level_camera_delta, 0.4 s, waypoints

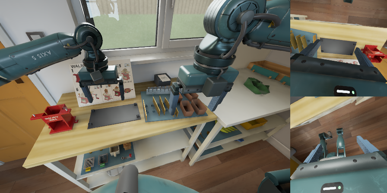R 135 214 212, 0 100 0, 99 0 12, 110. L -149 260 314, 0 100 0, -99 0 -12, 110. Base. Head -7 39. Camera 1326, 0 63 78, 100 0 0

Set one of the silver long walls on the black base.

R500500501 L500500501500500500500 B513475496
